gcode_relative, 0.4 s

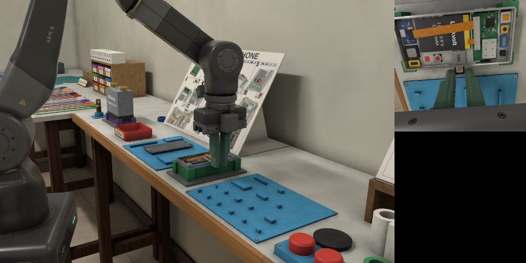R 505 13 42, 0 0 -100, 92 40 0, 13. Camera 340 -779 333, 14 95 -27, 99 -14 0

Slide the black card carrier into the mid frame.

G91 G1 X-0.9 Y2.8 Z0.3 A0.0 B0.0 C0.0 S10.0
